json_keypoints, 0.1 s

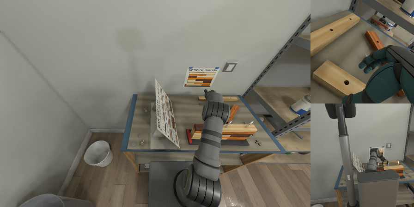R 597 -319 71, 31 0 -95, 0 -100 0, 54, tips 13 6 105, 18 72 105, 4 73 105. Base. Head 0 47. Camera 20 158 713, 68 0 -73, 0 -100 0
{"arm": {"points": [560.3, -318.2, 185.3, 597.4, -281.4, 71.1, 597.4, -355.6, 71.3], "thumb": [12.6, 5.7, 104.7], "index": [18.0, 72.2, 105.3], "middle": [3.7, 72.6, 105.2]}, "base": [0.0, 0.0, 0.000], "head": [0.000, 0.819]}

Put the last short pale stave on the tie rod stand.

{"arm": {"points": [561.4, -322.9, 163.0, 598.7, -286.3, 48.7, 598.2, -360.5, 48.9], "index": [18.0, 71.8, 105.3], "middle": [3.8, 72.0, 105.2]}, "base": [0.0, -0.1, 0.000]}
